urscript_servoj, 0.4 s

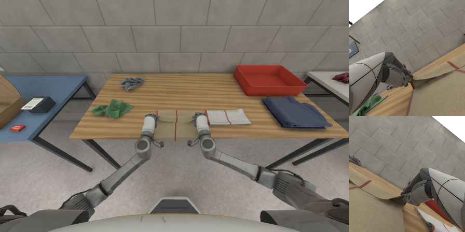R joints 18 37 -58 100 -63 -54 107, 624 -133 44, 78 9 -61, 62 0 79, 0, tips 17 43 135, 25 53 135, 8 51 135, -11 51 132. L joints 6 23 -40 99 -70 -38 96, 617 119 45, 79 -9 -61, -61 0 -79, 0, tips 19 -51 133, 27 -58 137, 5 -43 131, -11 -51 131. Torso joints 726. Base. Head 0 49. Camera 132 0 622, 66 0 -75, 0 -100 0
servoj([0.3185, 0.6440, -1.0172, 1.7411, -1.0983, -0.9391, 1.8720]) # right
rq_move(255) # right
set_thumb([0.017, 0.043, 0.135]) # right
set_index([0.025, 0.053, 0.135]) # right
set_middle([0.008, 0.051, 0.135]) # right
set_ring([-0.011, 0.051, 0.132]) # right
servoj([0.1095, 0.4061, -0.7068, 1.7250, -1.2292, -0.6681, 1.6730]) # left
rq_move(255) # left
set_thumb([0.019, -0.051, 0.133]) # left
set_index([0.027, -0.058, 0.137]) # left
set_middle([0.005, -0.043, 0.131]) # left
set_ring([-0.011, -0.051, 0.131]) # left
set_torso([0.726])
set_base([0.000, 0.000, 0.0000])
set_head([0.0013, 0.8481])

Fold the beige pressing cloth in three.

servoj([0.2971, 0.6183, -1.0320, 1.6785, -1.2446, -0.9597, 1.9706]) # right
rq_move(254) # right
set_thumb([0.022, 0.080, 0.117]) # right
set_index([0.019, 0.032, 0.125]) # right
set_middle([0.006, 0.040, 0.130]) # right
servoj([0.0794, 0.4281, -0.7050, 1.6772, -1.4342, -0.6606, 1.8677]) # left
set_thumb([0.023, -0.081, 0.116]) # left
set_index([0.020, -0.033, 0.125]) # left
set_middle([0.005, -0.041, 0.129]) # left
set_ring([-0.011, -0.052, 0.131]) # left
